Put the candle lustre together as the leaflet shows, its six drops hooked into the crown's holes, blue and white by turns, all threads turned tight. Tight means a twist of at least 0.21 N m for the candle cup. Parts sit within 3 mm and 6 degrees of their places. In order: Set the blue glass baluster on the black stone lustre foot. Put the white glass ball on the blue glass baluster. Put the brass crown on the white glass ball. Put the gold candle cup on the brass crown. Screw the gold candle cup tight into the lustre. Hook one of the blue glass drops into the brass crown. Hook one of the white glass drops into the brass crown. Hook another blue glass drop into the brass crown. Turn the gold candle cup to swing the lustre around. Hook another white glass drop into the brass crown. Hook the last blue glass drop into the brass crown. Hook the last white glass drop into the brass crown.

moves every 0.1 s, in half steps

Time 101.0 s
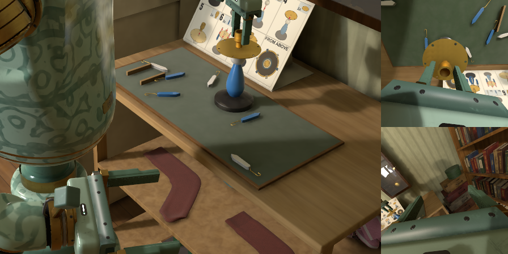C535 R498645409595507531529525408110e376632409 L537683622501600499447501585044e479595650

L498500500500384502500e502496500
L500498500500382502500
L500498500500382500500
L500498500500384500500e500490500
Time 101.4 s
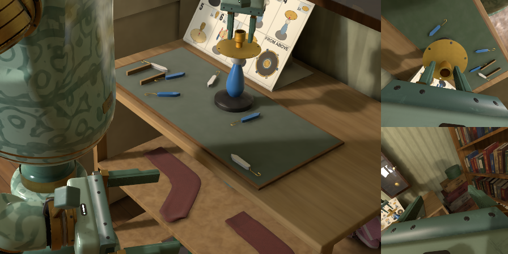C535 R498645409595507531529525408110e376632409 L537683622500600499401500517044e480593650

L498500500498388500500
L500500502500410500500
L500500500500436500460
L500498500500466500460
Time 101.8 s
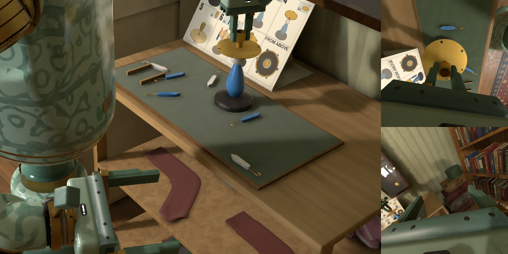C535 R498645409595507531529525408110e376632409 L537683622500600499409500459029e481590649

L500500500500488500471
hold
hold
hold
L500500500500528500500
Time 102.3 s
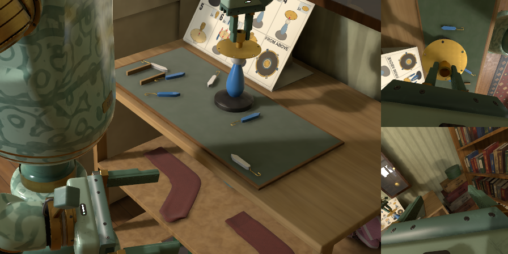C535 R498645409595507531529525408110e376632409 L537683622500600499409500457029e482590649

L502500500500560500500
L502500500500588500500
L500500500500604498500e493520505
L500500500500612498500
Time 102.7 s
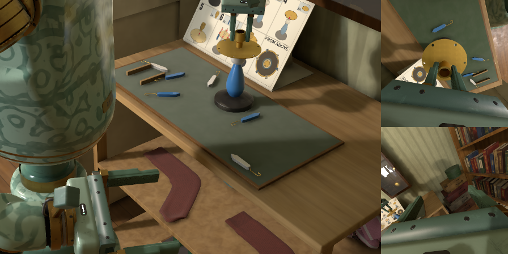C535 R498645409595507531529525408110e376632409 L537683622500600499401500513029e481592650

L500500498500616498500
L500500498500616498500
L502500498500614498500e497512504
L502500498500614498500
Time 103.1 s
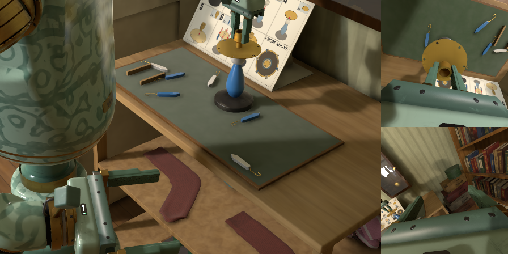C535 R498645409595507531529525408110e376632409 L537683622500600499443500582030e480594650

L500500498500616498500
L500502498500616498500
L500502500500614498500
L500502500498614498500
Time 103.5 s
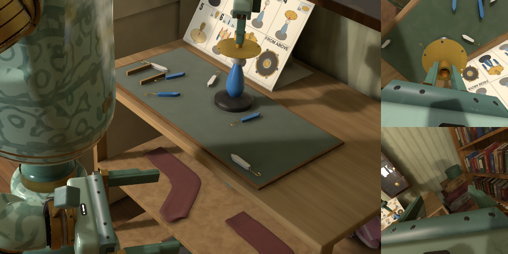C535 R498645409595507531529525408110e376632409 L537683622500600500522500598030e480595650

L500502500498616498500
L500502498498614498500
L500502498498614498500
L500502500498614498500e492512503
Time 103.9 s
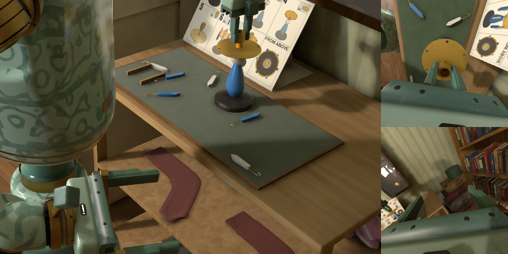C535 R498645409595507531529525408110e376632409 L537683622500600500587500549030e480595650

L500502500498614498500
L500502500498616498500
L502502500498616498500
L502502500500614498500
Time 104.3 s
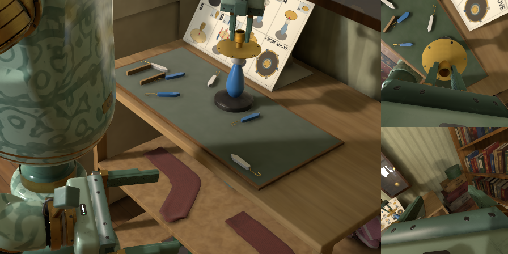C535 R498645409595507531529525408110e376632409 L537683622500600499595500469030e479596651

L502502500500614498500
L502502500500614498500
L502504500500614498500
L502504498498616498500
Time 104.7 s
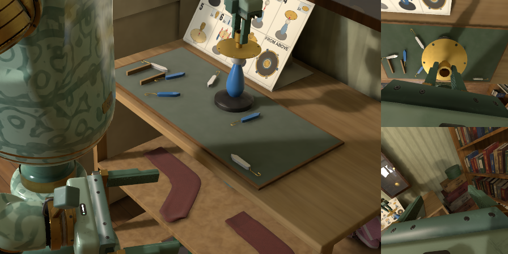C535 R498645409595507531529525408110e376632409 L537683622500600500541500409030e479596651

L502504498498616498500
L502504498498614498500
L502504498498610498500
L502504498498592498500
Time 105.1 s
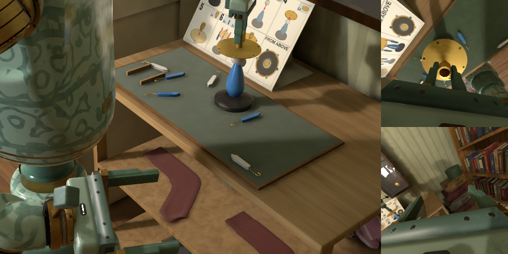C535 R498645409595507531529525408110e376632409 L537683622499600500461500408030e479596650

L502504498498568498500
L502504498498536498500
hold
hold
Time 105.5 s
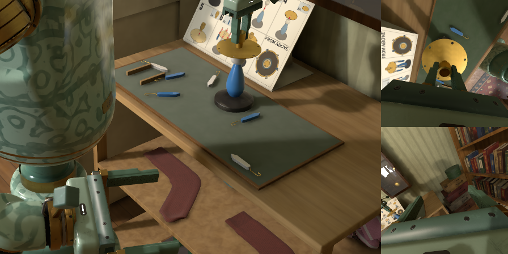C535 R498645409595507531529525408110e376632409 L537684622500600500434500425030e479597651

L502504498498500498500
hold
hold
L502504498498476498515e496508501
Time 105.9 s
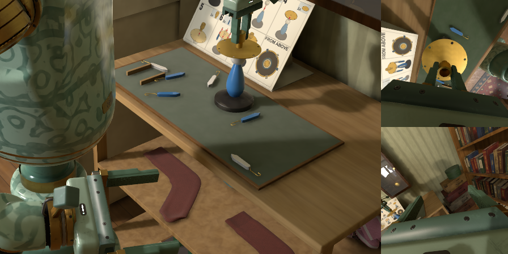C535 R498645409595507531529525408110e376632409 L537684622500600500434500425030e479597651

L502504498498450498500
L500504498498418500500
L500498500498394500500
L500498500500382500500e498500500
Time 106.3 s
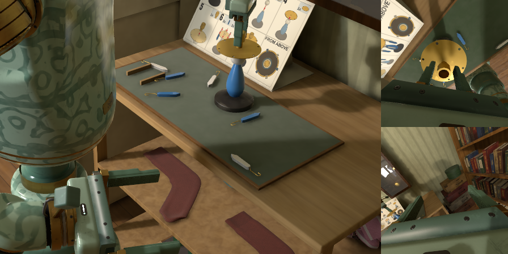C535 R498645409595507531529525408110e376632409 L537684621500600499481499402045e479597651

L500498500500380500500
L500500500500380502500
Re500500502 L500498500498380502500e500500500
L500498500500378500500
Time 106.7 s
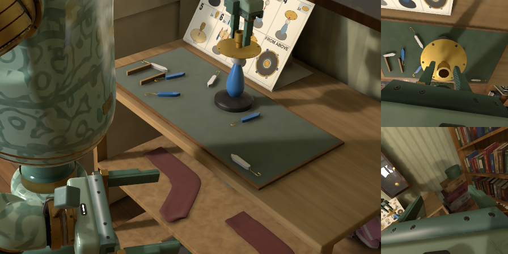C535 R498645409595507531529525408110e376633409 L537684621500600499563499422045e479597651

L498500502500378500500
L500500500500380502500
L500500500500380502500
L500498500500380502500e500498502
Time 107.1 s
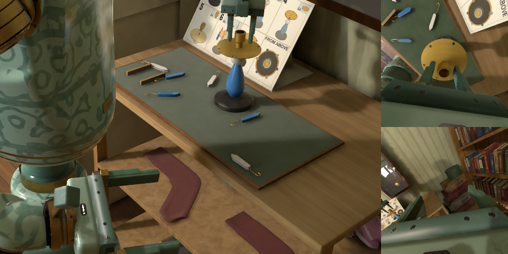C535 R498645409595507531529525408110e376633409 L537684622500600499600500499045e479596650

L498498500498378500500
L498500500498378500500
L500500500500380502500e504494501
L500500500500380502500
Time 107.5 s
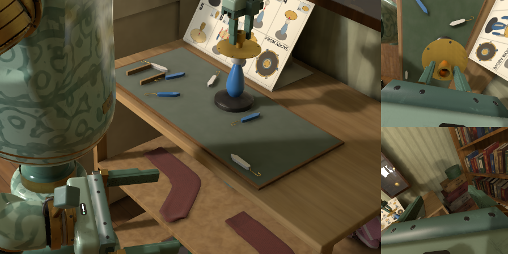C535 R498645409595507531529525408110e376633409 L537684622501600499565500576045e479596651

L500498500500380502500
L500498500498380500500e500494502
L500498500498378500500
L498500500500378502500e502498502
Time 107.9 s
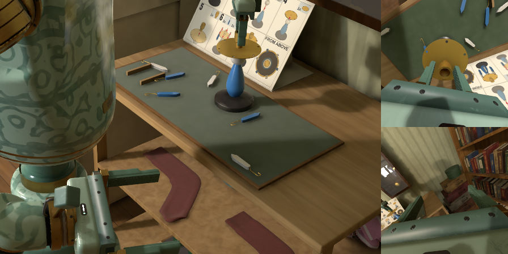C535 R498645409595507531529525408110e376632409 L537684622501600499483501599045e479595650

L498500500500380502500
L500500500500380500500
L500498500500380500500
L500498500498380500500
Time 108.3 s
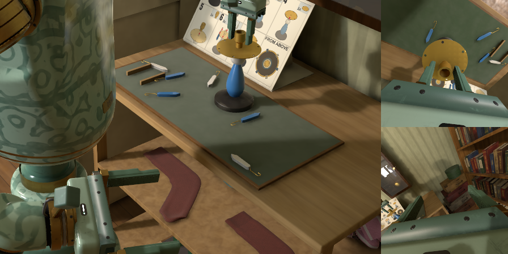C535 R498645409595507531529525408110e376632409 L537684622500600499414501550045e480593650

L500498502498380500500e504492497
L500498502500380500500
L498500500500384502500e509488495
L498500498500406502500e519470487
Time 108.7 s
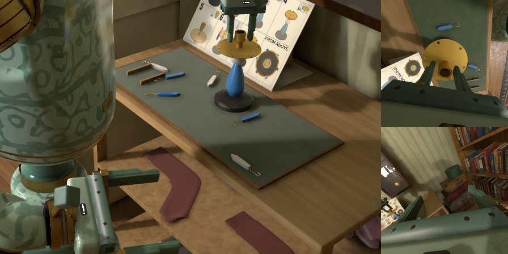C535 R498645409595507531529525408110e376632409 L537684622500600499405500467045e482591649

L500500498498434500460e547422462
L500498502500466498460e543422460
L503496504502488500467
L498496502500498500500
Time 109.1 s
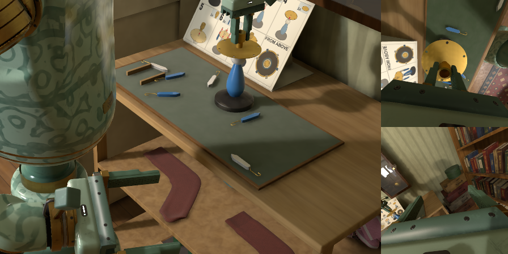C535 R498645409595507531529525408110e376633409 L537684621500600499420499440029e489579643

hold
hold
hold
L500500500
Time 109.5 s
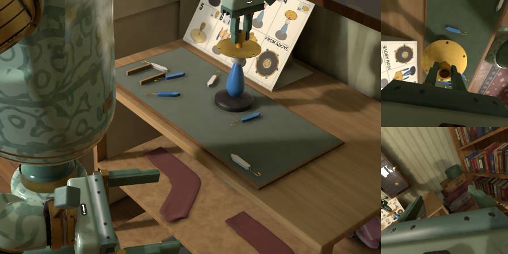C535 R498645409595507531529525408110e376632409 L537684622500600499420499440029e488579643

L500502500
hold
hold
L498502502500500500515
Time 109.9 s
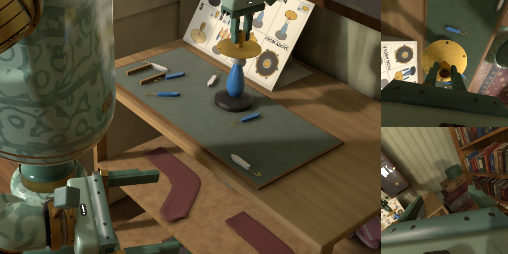C535 R498645409595507531529525408110e376632409 L537684621500600499420499440029e489579643

hold
L500500500
hold
L500498500500500500460
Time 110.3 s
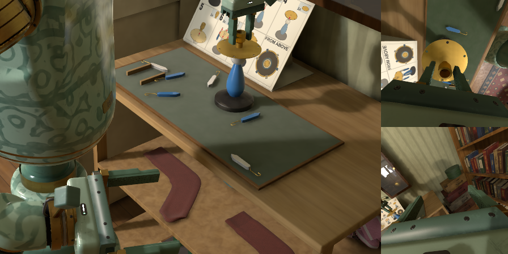C535 R498645409595507531529525408110e376633409 L537684622500600499420499440044e489579643

L500500500500500500460
L500500500500500500471
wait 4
L500502500
hold
hold
